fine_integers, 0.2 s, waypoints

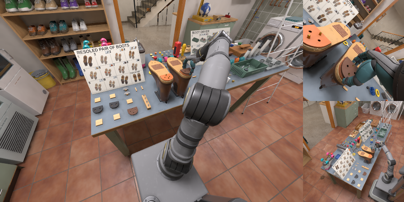R 418 -263 210, 1 0 -100, 100 1 1, 48, tips 13 8 104, 17 68 105, 3 68 105. Base. Head -22 50. Camera 11 129 553, 60 -24 -77, -37 -93 0
41758,-26324,21037,22065,22309,122,4766,1314,759,10446,1719,6779,10530,350,6790,10510,0,0,0,-3823,8721

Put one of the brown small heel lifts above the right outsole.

41719,-26313,20964,22075,22278,134,4807,1306,636,10449,1727,6888,10532,343,6903,10509,2,0,-1,-3824,8709
